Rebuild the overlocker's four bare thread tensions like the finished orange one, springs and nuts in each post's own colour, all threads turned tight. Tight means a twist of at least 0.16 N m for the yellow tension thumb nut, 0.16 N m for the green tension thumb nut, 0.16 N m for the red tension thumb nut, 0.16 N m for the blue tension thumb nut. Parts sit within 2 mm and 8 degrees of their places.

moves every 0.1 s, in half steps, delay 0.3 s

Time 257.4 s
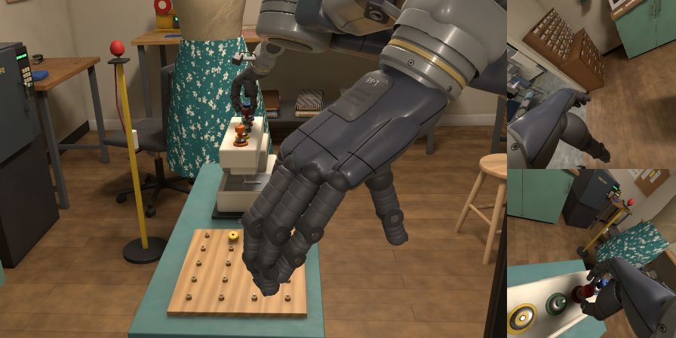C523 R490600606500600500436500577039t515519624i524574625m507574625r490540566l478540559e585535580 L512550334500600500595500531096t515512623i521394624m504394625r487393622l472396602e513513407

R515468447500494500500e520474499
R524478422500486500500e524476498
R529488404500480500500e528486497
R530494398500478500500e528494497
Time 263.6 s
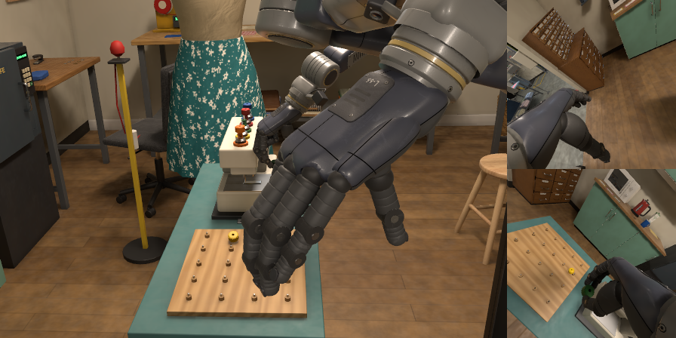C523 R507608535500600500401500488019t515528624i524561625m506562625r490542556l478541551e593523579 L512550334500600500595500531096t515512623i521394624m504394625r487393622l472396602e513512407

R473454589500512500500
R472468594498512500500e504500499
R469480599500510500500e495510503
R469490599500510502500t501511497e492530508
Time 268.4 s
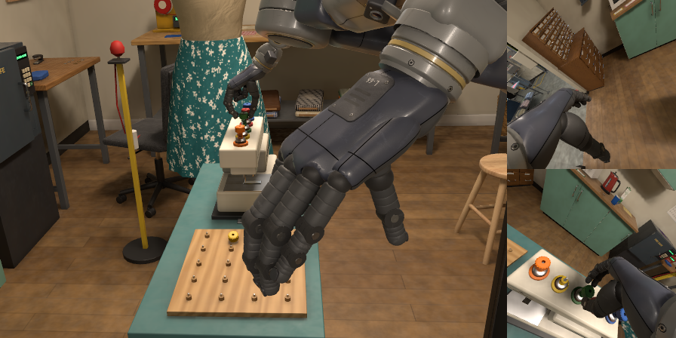C523 R488600591500600500400500508027t515525624i524567625m507567625r490541560l478540555e589527580 L512550334500600500595500531096t515512623i521394624m504394625r487393622l472396602e513512407

R518500498m500499500l501500502
R513500526m500495499r500501502
R509500545m499493498l500500502
R503500545m499491498
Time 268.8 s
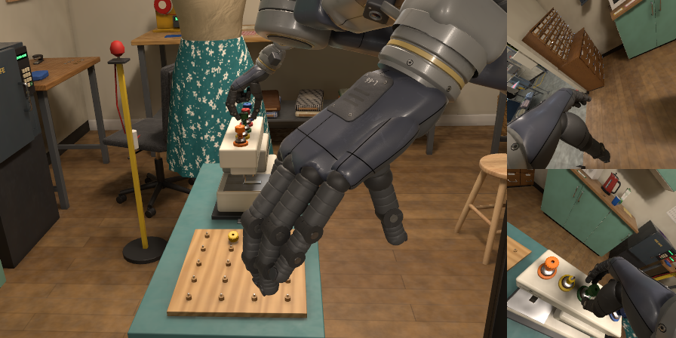C523 R491600588499600500400499508030t515525624i524567625m507573627r490539564l478540557e591525579 L512551334500600500595500531096t515512623i521394624m504394625r487393622l472396602e513512407

R481500532i498496499m499493498
R467500508i498494499m500500499l501499501
R474500480i499498499m500502500e469490502
R490498461i500501500m500503501e484478500
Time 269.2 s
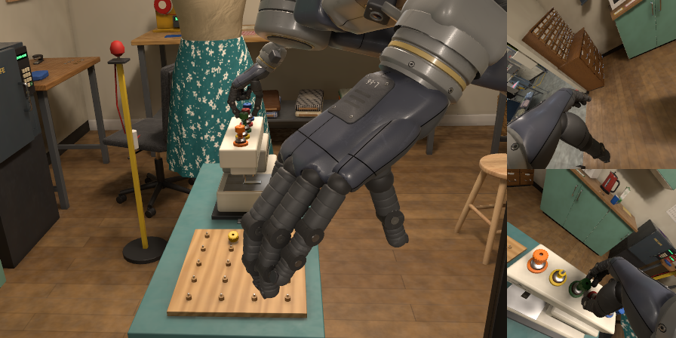C523 R488600596500600500400500508026t515525624i524568625m506565625r490540566l478540559e589530580 L512550334500600500595500531096t515512623i521394624m504394625r487393622l472396602e513512407

R496496452i500501500
R504498451t505503500
R525496467t507507499
R539498492
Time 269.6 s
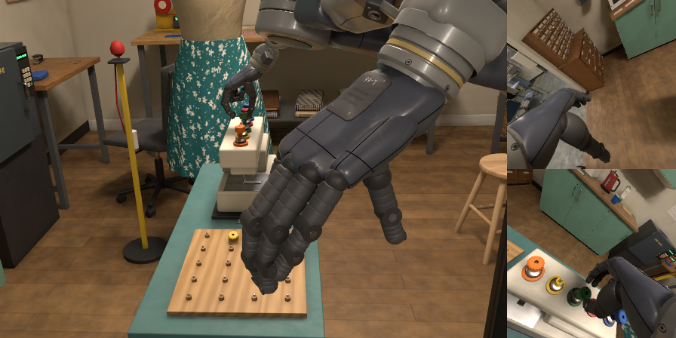C523 R486600589500600500400500508033t511520625i523568625m506568625r490540566l479539559e586526580 L512550334500600500595500531096t515512623i521394624m504394625r487393622l472396602e513513407

R530498519t501501500
R516498537t499499501
R510500549m500496499e502518501
R503502543t499500500m500493498e490512501
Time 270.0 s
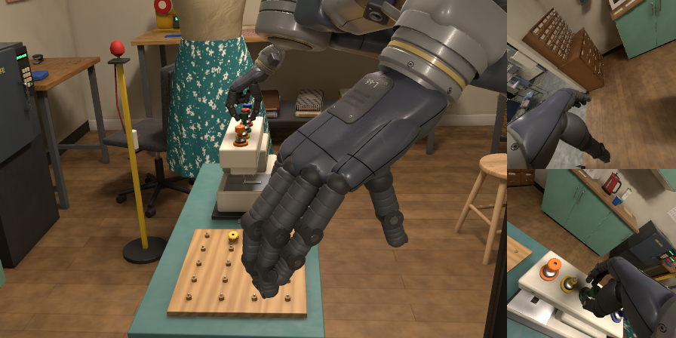C523 R490600588499600500400499508028t516526624i523568625m507572626r490540566l479539559e591526579 L512551333500600500595500531096t515512623i521394624m504394625r487393622l472396602e513512407

R481502530e468508504
R467500506i499494500m500499500
R472496480i500498500m500501500
R490502461
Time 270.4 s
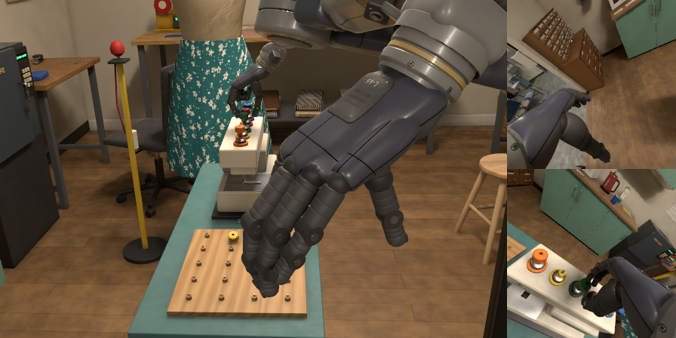C523 R489601596500600500400500508028t515526624i524569625m507567625r490540566l479539559e589529580 L512551334500600500595500531096t515512623i521394624m504394625r487393622l472396602e513512407

R496496452
R504496451t506503500i500501500e498476499
R525496467t508507500
R539496492
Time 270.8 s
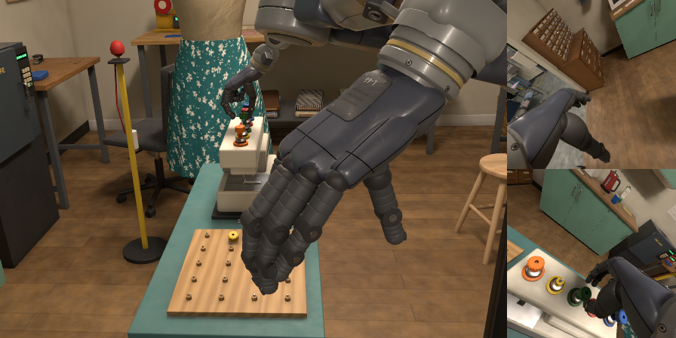C523 R486601591500600500400500508033t509520625i524567625m507568625r490540566l479539559e586527580 L512550334500600500595500531096t515512623i521394624m504394625r487393622l472396602e513511407

R530498519t500501500
R516500537
R510500549
R503500543m499493499
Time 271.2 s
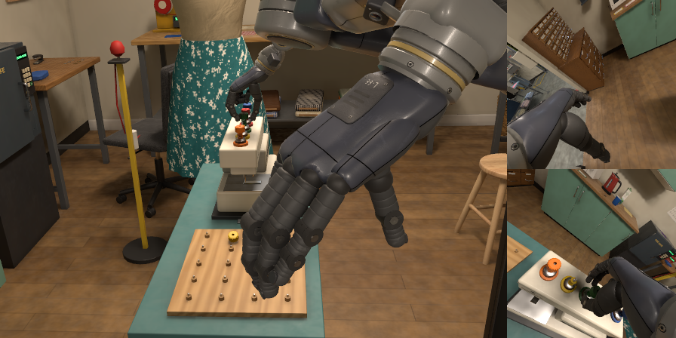C523 R490600588499600500400499508028t516526625i524568625m507571626r490540566l479539559e591525579 L512551333500600500595500531096t515512623i521394624m504394625r487393622l472396602e513512407

R481500530i499495499m499495499e470510503
R465500507i499494499m500499500e457502503
R474500478i500498500e471492501
R490500461m500501500e485480500
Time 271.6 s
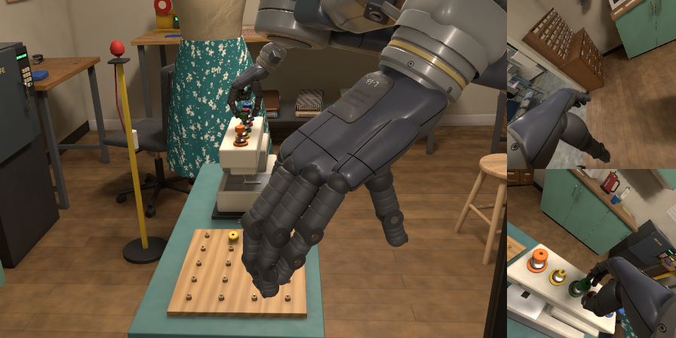C523 R489600596500600500400500508027t515526625i524569625m506567625r490540566l479539559e589529580 L512550334500600500595500531096t515512623i521394624m504394625r487393622l472396602e513512407

R496496452i500501500e496480499
R504496451e502484500
R525496467t508507499e522486498
R539498492t504505499e534494497
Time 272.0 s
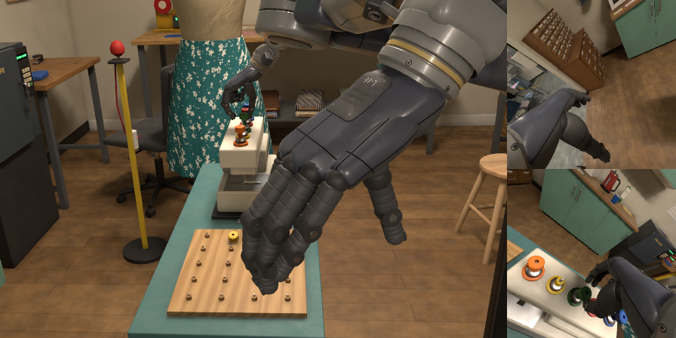C523 R486601591500600500400500508033t509520625i524567625m506568625r490540566l479539559e586526580 L512550334500600500595500531096t515512623i521394624m504394625r487393622l472396602e513512407

R532498519t500501500e522506498
R516498537
R510500549
R503500543m499493498
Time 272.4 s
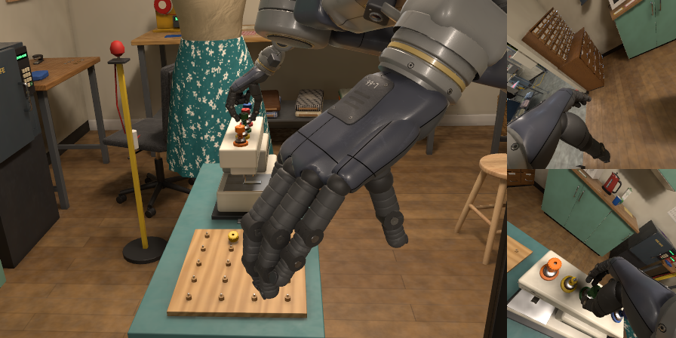C523 R490600588499600500400499508029t516526624i524568625m507572626r490540566l479539559e591525579 L512551333500600500595500531096t515512623i521394624m504394625r487393622l472396602e513512407

R481500530i499496500m500495499
R465500507i499494499m500499500
R472500478m500501501e471492501
R490498461i500499500e485478500
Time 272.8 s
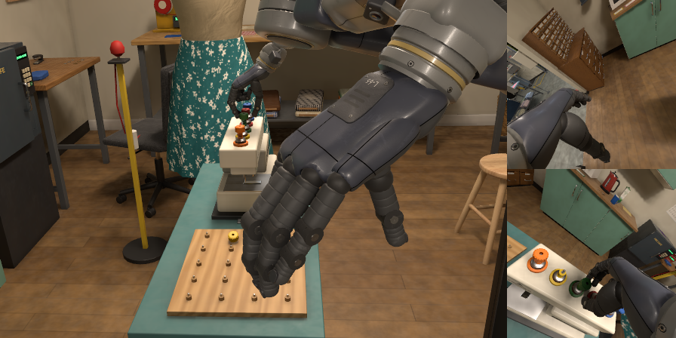C523 R489600596500600500400500508028t515526625i524570626m506567625r490540566l479539559e589529580 L512550334500600500595500531096t515512623i521394624m504394625r487393622l472396602e513512407

R498496451i500501500m500501500
R504496451t506503500
R525496467t508507499
R539500492
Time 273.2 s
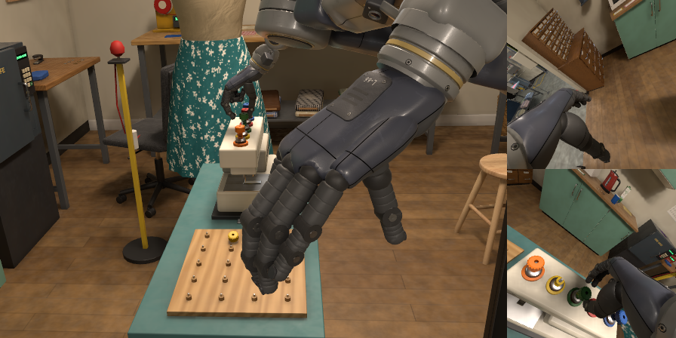C523 R486601591500600500400500508033t509520625i524567625m506568625r490540566l479539559e586526580 L512550334500600500595500531096t515512623i521394624m504394625r487393622l472396602e513513407

R532498519t500501500
R516498537e504512501
R510500549m499495499
R508502541m499492498
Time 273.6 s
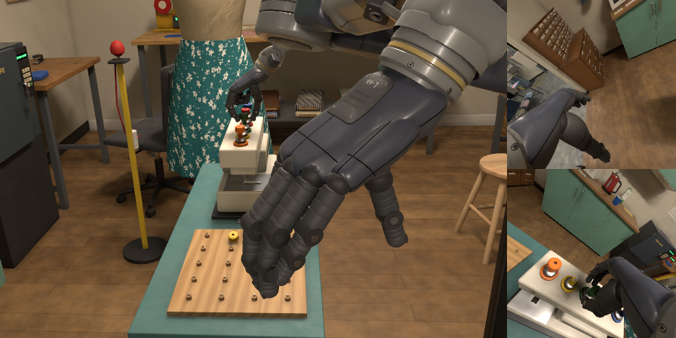C523 R491600588499600500400499508028t517527624i524568625m507572626r490540566l479539559e591526579 L512551333500600500595500531096t515512623i521394624m504394625r487393622l472396602e513513407

R509500527i499496500
Rt499500500i498493499m500499500
Ri498492499m500501501
Ri499491499
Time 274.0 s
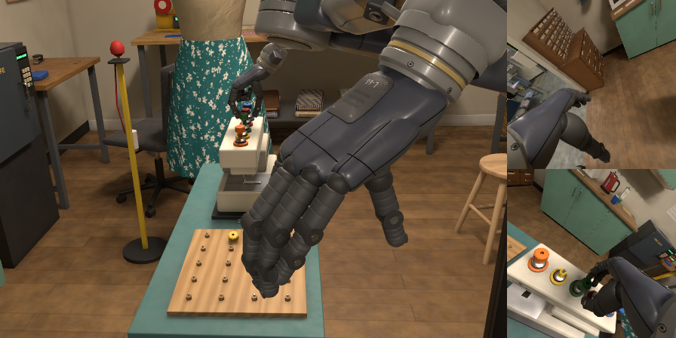C523 R491601596500600500400500508029t516526624i525573626m506567625r490540566l479539559e591528580 L512551334500600500595500531096t515512623i521394624m504394625r487393622l472396602e513512407

Ri499491499
Ri500491499
R500500498i499491498
R479500499
